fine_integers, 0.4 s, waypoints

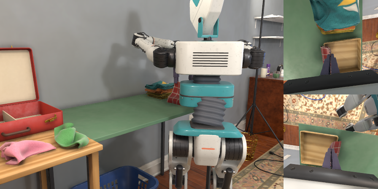R 394 56 146, 6 7 -100, -77 64 0, 3. L 476 154 147, -3 -3 -100, 77 -64 0, 4. Base. Camera -1312 173 421, 97 13 -20, 13 -99 0
39377,5620,14555,-12978,27691,603,307,47587,15445,14725,28264,13269,-589,375,0,0,0

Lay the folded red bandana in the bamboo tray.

46984,-729,6596,-12972,27681,602,0,55197,9103,6764,28236,13276,-556,0,-5,0,0
